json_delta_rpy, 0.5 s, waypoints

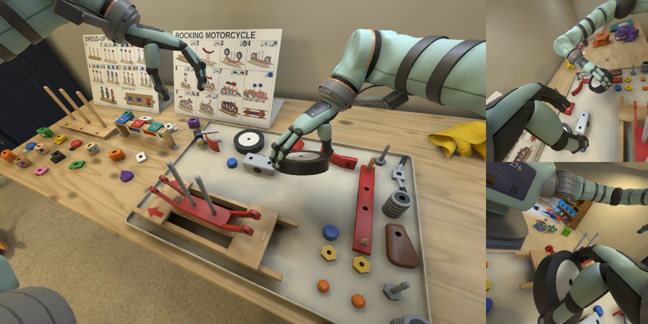R 510 75 155, -33 -3 -94, -61 77 19, 81, tips 12 -12 102, 18 95 100, 3 95 103. L 502 303 286, -24 -24 -94, -70 71 0, 53, tips 13 -6 104, 17 -72 106, 3 -72 105. Base. Head 25 31. Camera 237 40 453, 58 36 -73, 40 -91 -13

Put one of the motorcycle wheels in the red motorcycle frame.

{"right": {"position": {"x": -60.1, "y": 30.5, "z": 13.1}, "rotation": {"roll": -18.0, "pitch": 22.6, "yaw": -18.4}, "grip": 0.98, "thumb": {"thumb_x": -1.6, "thumb_y": 11.2, "thumb_z": 1.9}, "index": {"index_x": -0.3, "index_y": -6.0, "index_z": 2.5}, "middle": {"middle_x": 0.2, "middle_y": -7.3, "middle_z": 1.2}}, "left": {"position": {"x": -0.7, "y": 0.0, "z": -0.7}, "rotation": {"roll": -0.2, "pitch": -0.3, "yaw": -0.3}, "grip": 0.66, "thumb": {"thumb_x": 0.0, "thumb_y": 0.5, "thumb_z": 0.3}, "index": {"index_x": 0.0, "index_y": -0.1, "index_z": 0.0}, "middle": {"middle_x": 0.2, "middle_y": 0.2, "middle_z": -0.1}}, "base": {"forward": 0.1, "left": 0.1, "turn_left": 0.1}}
